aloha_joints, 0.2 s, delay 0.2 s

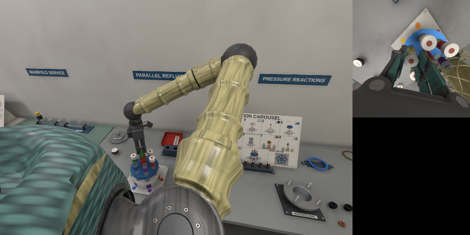R joints 110 26 58 118 -84 -62 -25, 598 -6 187, 0 0 -100, -94 -35 0, 27. Torso joints 747. Base. Camera -48 -234 789, 84 4 -54, 3 -100 -4
[1.926, 0.460, 1.004, 2.065, -1.457, -1.075, -0.440, 0.24, 0.747, 0.000, 0.000, 0.000]

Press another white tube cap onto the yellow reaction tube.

[1.916, 0.455, 0.993, 2.061, -1.470, -1.063, -0.437, 0.34, 0.747, 0.000, 0.000, 0.000]
